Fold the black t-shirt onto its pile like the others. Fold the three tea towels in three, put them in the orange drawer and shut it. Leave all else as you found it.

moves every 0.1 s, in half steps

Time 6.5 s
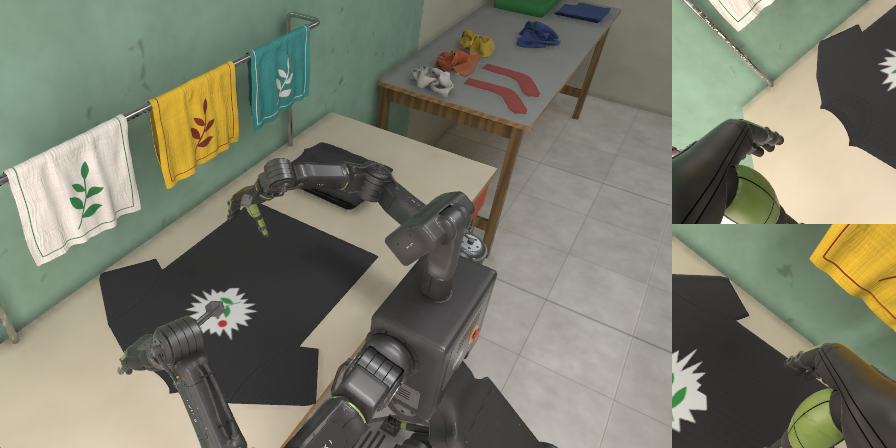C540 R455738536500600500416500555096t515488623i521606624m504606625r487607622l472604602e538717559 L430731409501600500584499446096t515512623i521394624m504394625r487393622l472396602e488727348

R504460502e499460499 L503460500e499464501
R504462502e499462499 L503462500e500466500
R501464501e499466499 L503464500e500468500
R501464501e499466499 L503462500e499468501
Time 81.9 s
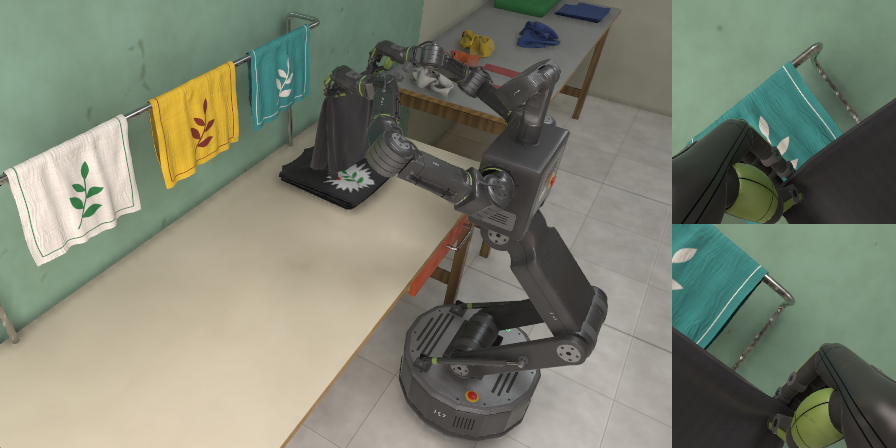C540 R538693691446576535436436541002t514531624i521548625m502548626r487548622l472549609e630711707 L508694643451576542558564450002t519466625i522449626m501450626r487453622l472451610e543680533

hold
hold
hold
hold
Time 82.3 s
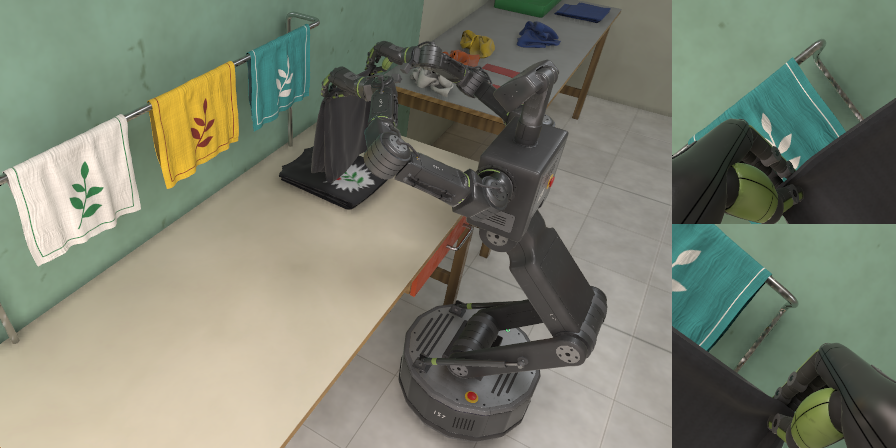C540 R537693690446577535436436541002t514531624i521548625m502548626r487548622l472549609e630711707 L507694643451577542558564450002t519466625i522449626m501450626r487453622l472451610e543680533

hold
hold
hold
hold
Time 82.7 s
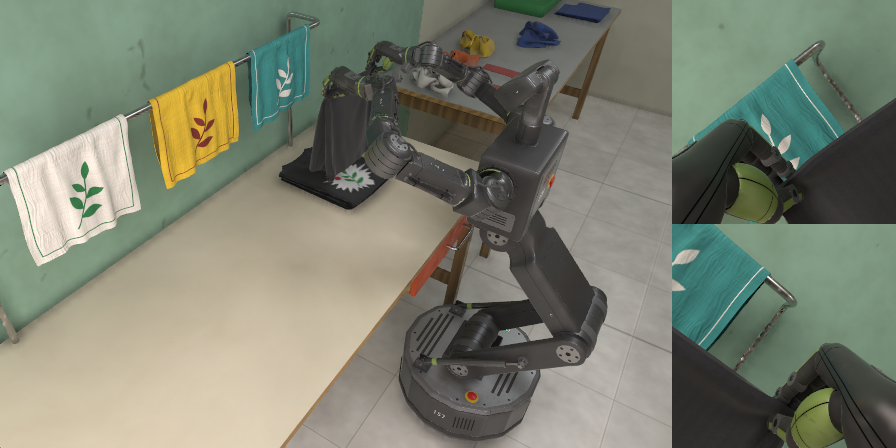C540 R538693690446576535436436541002t514531624i521548625m502548626r487548622l472549609e630711707 L507694643451576542558564450002t519466625i522449626m501450626r487453622l472451610e543680533

hold
hold
hold
hold
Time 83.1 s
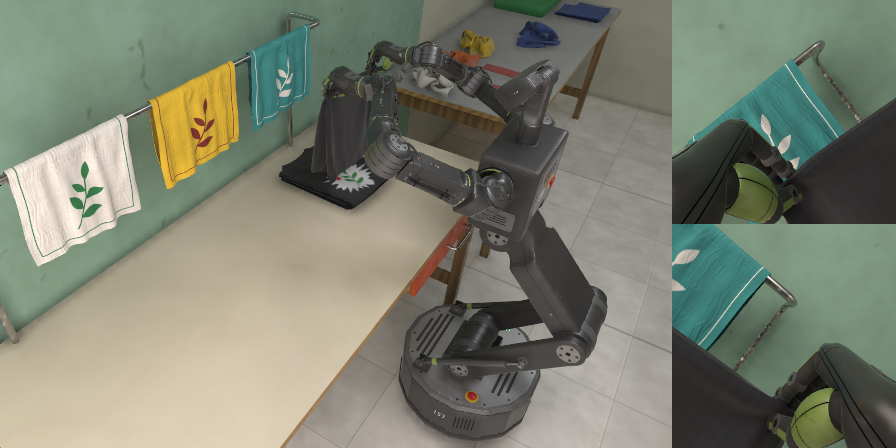C540 R538693690446577535436436541002t514531624i521548625m502548626r487548622l472549609e630711707 L507694643451576542558564450002t519466625i522449626m501450626r487453622l472451610e543680533

hold
hold
hold
hold
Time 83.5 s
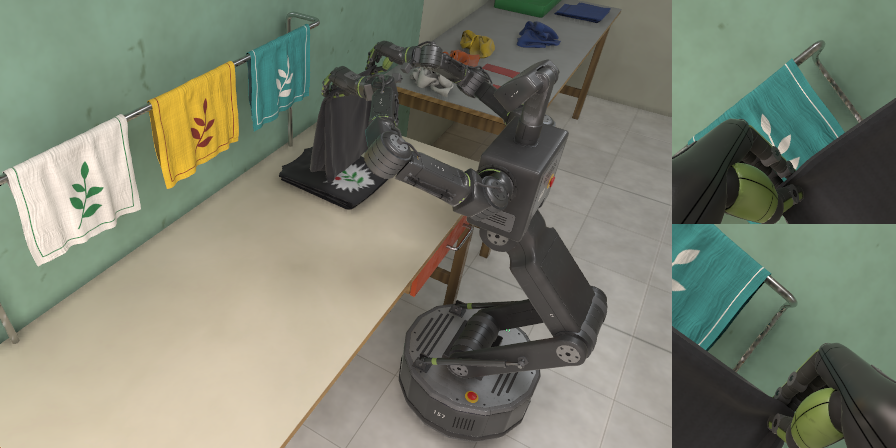C540 R538693690446577535436436541002t514531624i521548625m502548626r487548622l472549609e630711707 L507694643451576542558564450002t519466625i522449626m501450626r487453622l472451610e543680533

hold
hold
hold
hold
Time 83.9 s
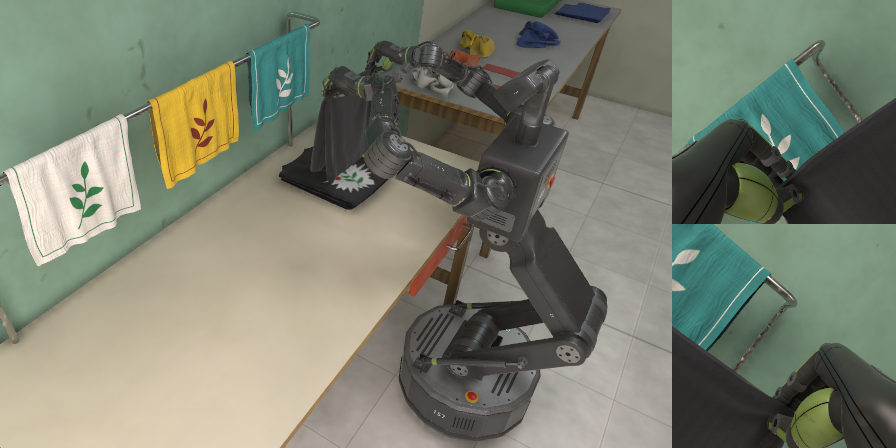C540 R538693690446577535436436541002t514531624i521548625m502548626r487548622l472549609e630711707 L507694643451576542558564450002t519466625i522449626m501450626r487453622l472451610e543680533

hold
hold
hold
hold
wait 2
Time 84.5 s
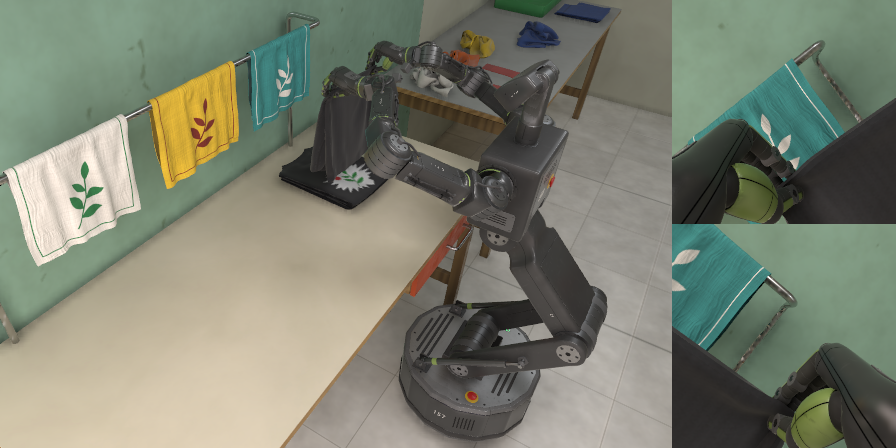C540 R538693690446577535436436541002t514531624i521548625m502548626r487548622l472549609e630711707 L507694643451576542558564450002t519466625i522449626m501450626r487453622l472451610e543680533

R497498500503500503500 L497498500503500503500
R491500502504498507500 L493500501505498506500
R481506509505498509500 L483506505507498507500
R472510514507500510500 L471508513509500510500
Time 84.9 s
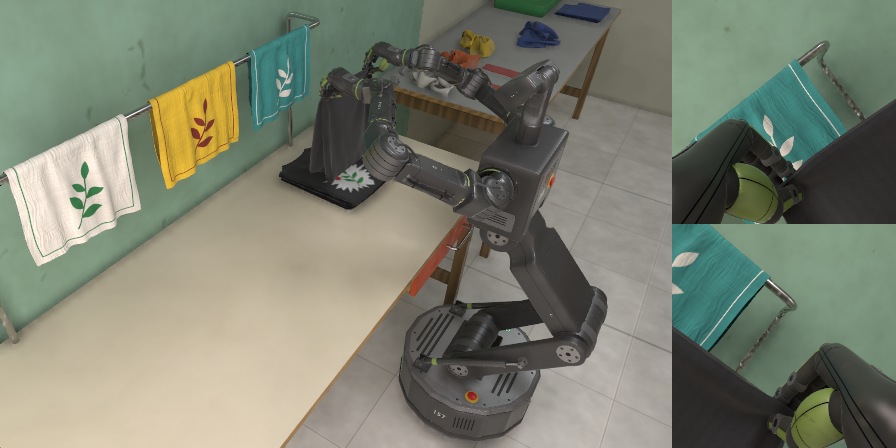C540 R534694692442573537439431539002t514531624i521548625m502548626r487548622l472549609e630713707 L504695644447572544555569453002t519466625i522449626m501450626r487453622l472451610e542682533

R461510519508500512500 L459510521509500510500
R451512526506500513500 L449512525509500510500
R438514535508500515500 L438514533511500512500e483530532
R427516542509500516500 L426514541511500515500e482534543
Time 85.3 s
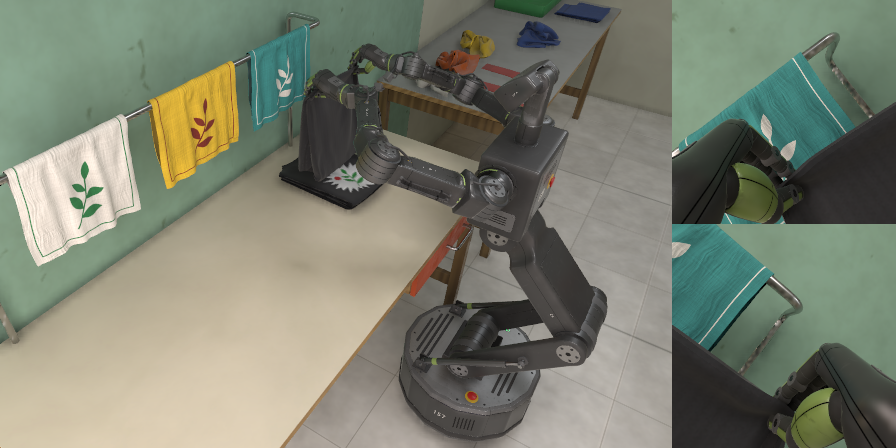C540 R521697698435564541445424534002t513531624i521548625m502548626r487548622l472549609e627718705 L491698651442564549549577459002t519466625i522448626m501450626r487453622l472451610e538688538

R419514547509500516500 L416514547511500515500e482540554
R413514553509500513500 L411512551511500512500e484542566
R411510554508500512500 L410510553509500510500e490542575
R420514552505500509500 L418512550508500509500e493544582
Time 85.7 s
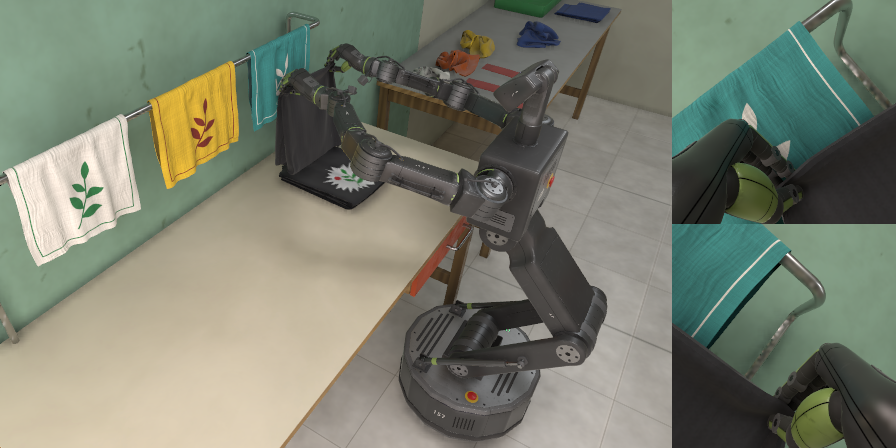C540 R501700710430556544452417530002t514531624i521548625m502548626r487548622l472549609e619721699 L471701663437556553543583463002t518466625i522448626m501450626r487453622l472451610e535696552

R453546532503500506500 L452546530e492556551
R491578508 L488580505e488564511
R516576491499500499500 L515574489499498499500
R532556482496500496500 L531554480496500496500
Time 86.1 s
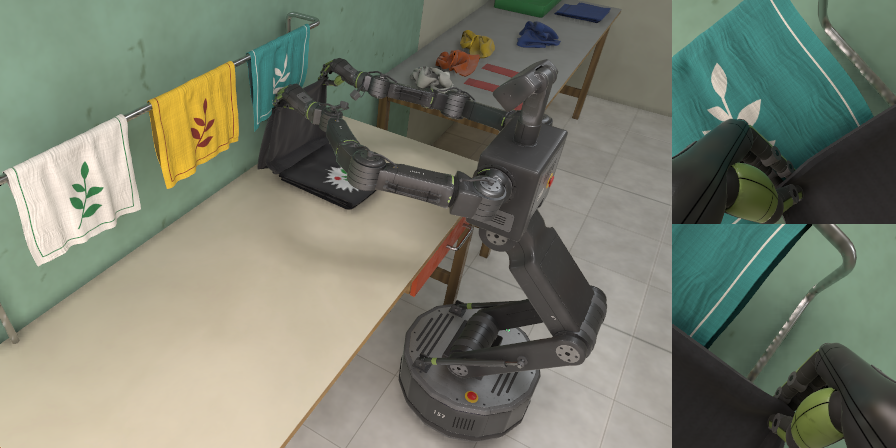C540 R499715712430556544452417530002t514531624i521548625m502548626r487548622l472549609e617729697 L469716664437556553543583463002t518466625i522448626m501450626r487453622l472451610e533707556

R544540476495500494500e529524520 L542538475495500494500
R548538472496500493500e529520520 L547538471495500494500
R545534472495500491500e525518515 L545534472495500494500
R542530475495500491500e523514514 L541530474493500493500
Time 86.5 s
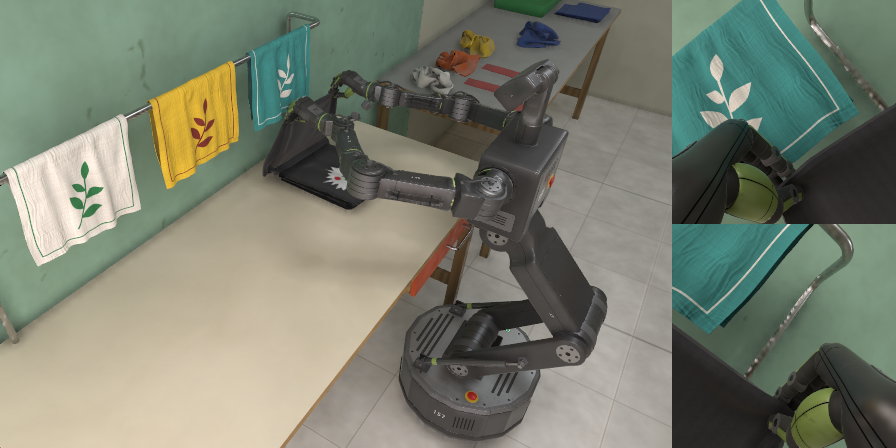C540 R508724706433562542448421533002t514531624i521548625m502548626r487548622l472549609e624734701 L478725658440561551547579460002t518466625i522448626m501450626r487453622l472451610e532709548

R533522480496500493500 L532524479495500494500
R526516484 L526516484496500496500
R515508492499502499500 L516508491
R506500497
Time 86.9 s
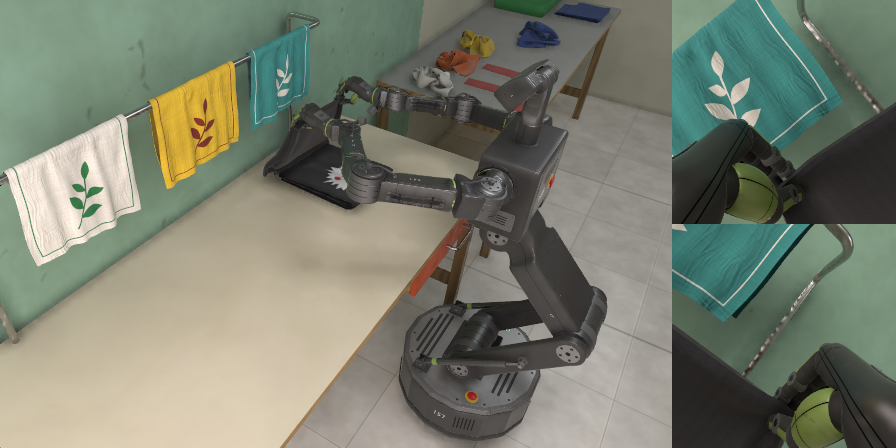C540 R513728703435564541446423534002t514531624i521548625m502548626r487548622l472549609e627736703 L483729655441564549549577458002t518466625i522448626m501450626r487453622l472451610e532709545

hold
R503496500
hold
hold
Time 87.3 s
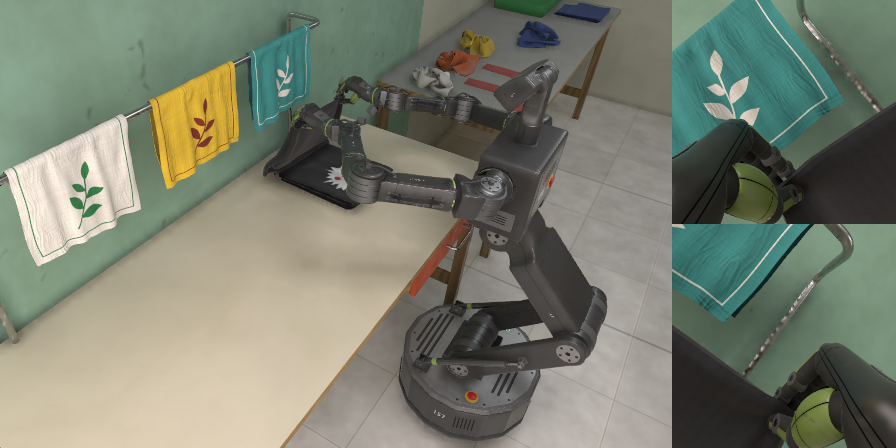C540 R513727703435564541446423534002t514531624i521548625m502548626r487548622l472549609e627736703 L483729655441564549549577458002t518466625i522448626m501450626r487453622l472451610e532709545

hold
hold
hold
hold
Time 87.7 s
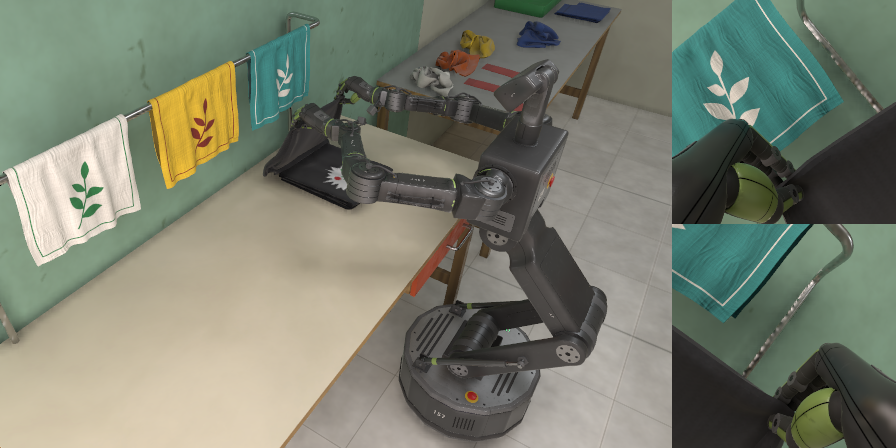C540 R513727703435564541446423534002t514531624i521548625m502548626r487548622l472549609e627736703 L483729655441564549549577458002t518466625i522448626m501450626r487453622l472451610e532709545

hold
hold
hold
hold
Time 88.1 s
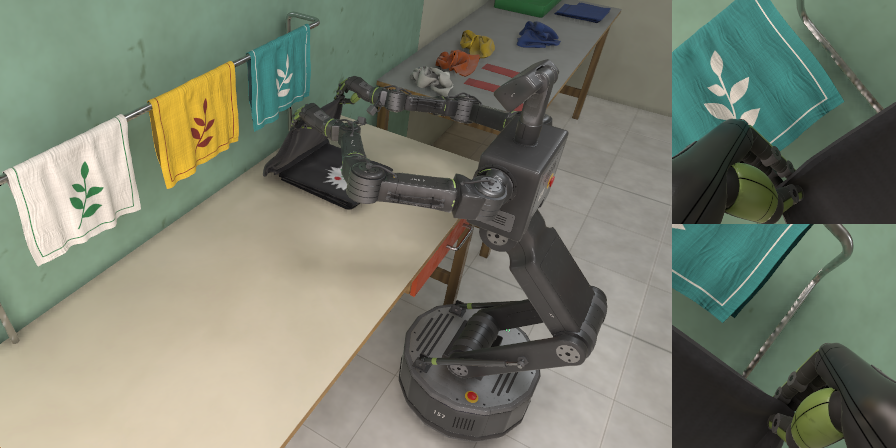C540 R513727703435564541446423534002t514531624i521548625m502548626r487548622l472549609e627736703 L483729655441564549549577458002t518466625i522448626m501450626r487453622l472451610e532709545

hold
hold
hold
hold
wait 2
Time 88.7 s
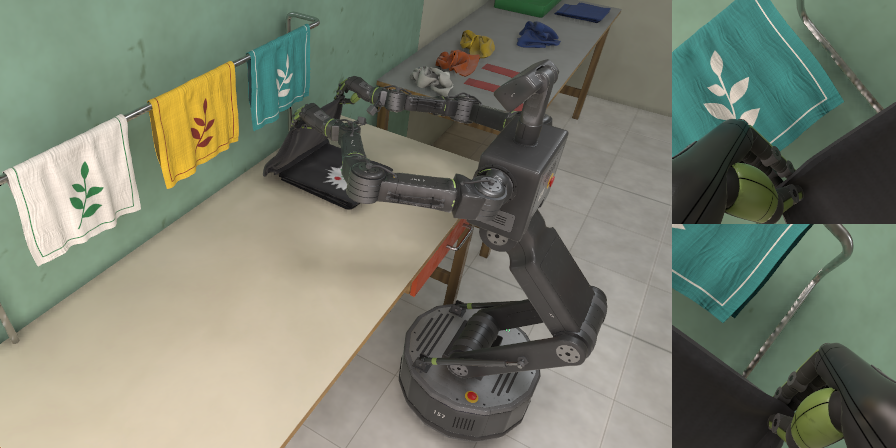C540 R513727703435564541446423534002t514531624i521548625m502548626r487548622l472549609e627736703 L483729655441564549549577458002t518466625i522448626m501450626r487453622l472451610e532709545

R504490499497500497500 L503490497497500497500
R506482497496500493500 L506482497496500493500
R509474495492500488500 L510474496493500490500e507460502
R512470495489500485500 L512470495488500487500
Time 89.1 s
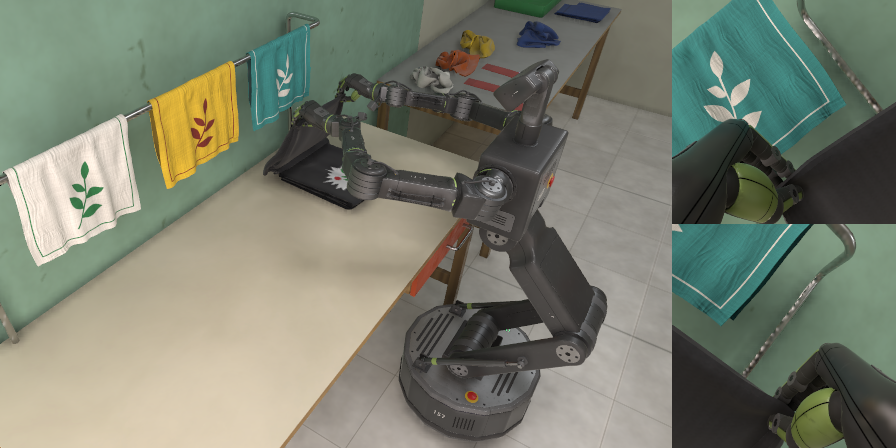C540 R513725702439569539442427537002t514531624i521548625m502548626r487548622l472549609e626733703 L484726655444569547553573456002t518466625i522449626m501450626r487453622l472451610e533704545

R512468495491500484500t506537483 L513466494487500485500
R512470495489500483500 L512470492487500485500
R512472492489500483500 L510474493487500485500
R512474492489500483500 L510474493487500485500
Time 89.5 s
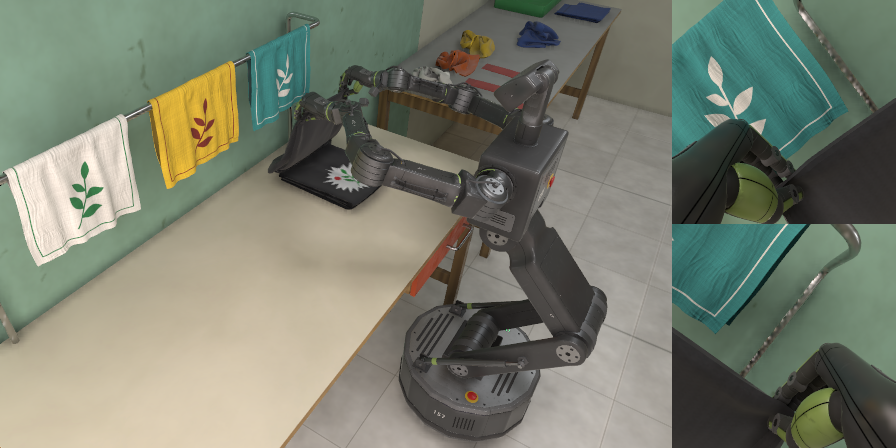C540 R516719701448579533433438542002t514531624i521548625m502548626r487548622l472549609e624725703 L486720653453579540560562449002t518466625i522449626m501450626r487453622l472451610e536694545

R513476494489500483500e490464495 L513474494488500484500
R513476494491500484500e490466495 L513478494488500484500
R513478494491500484500e490470492 L512480492487500485500e507486507
R512480492488500484500 L515480492487500485500e512474510
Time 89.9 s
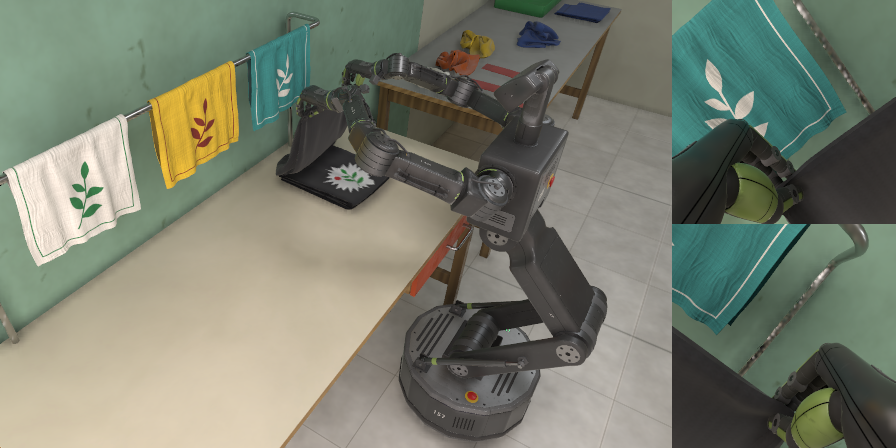C540 R519715699459587527426451546002t514531624i521548625m502548626r487548622l472549609e622718701 L488716652462587532567549444002t518466625i522449626m502450626r487453622l472451610e538688547

R513480494488500484500 L515482492487500485500t502460480e515470513
R515482492491500484500 L513480494488500487500e512478510
R512486495494500487500 L510486493489500488500
R509490495495500491500 L509488495493500493500
